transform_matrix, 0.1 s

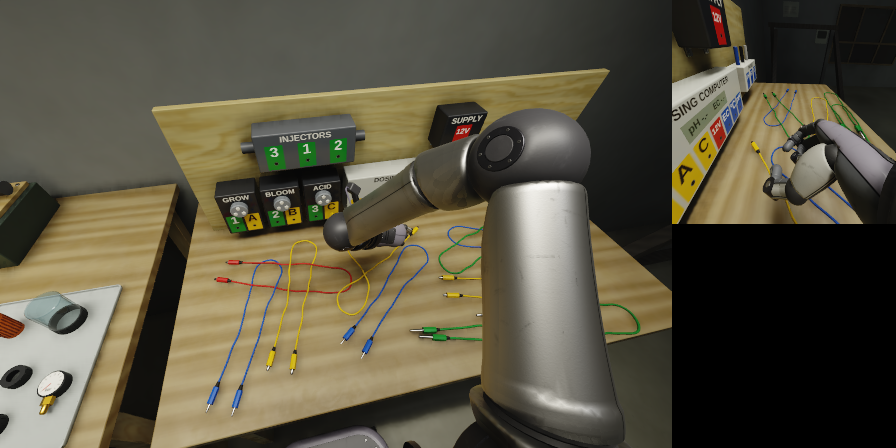R 518 -232 115, 66 -26 -70, -39 -92 -3, 13, tips 14 22 91, 14 57 92, 5 37 62, -9 34 55. Base. Head -12 48. Camera 128 -17 602, 66 -14 -74, -21 -98 0
matrix: 0.638 -0.394 0.661 0.518 -0.297 -0.918 -0.261 -0.232 0.710 -0.030 -0.704 0.115; gripper: 0.013; thumb: 0.014 0.022 0.091; index: 0.014 0.057 0.092; middle: 0.005 0.037 0.062; ring: -0.009 0.034 0.055
base: 0.000 0.000 0.000
head: -0.209 0.836

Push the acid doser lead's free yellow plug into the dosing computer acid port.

matrix: 0.639 -0.527 0.560 0.529 -0.404 -0.850 -0.339 -0.293 0.654 -0.009 -0.756 0.086; thumb: 0.014 0.022 0.090
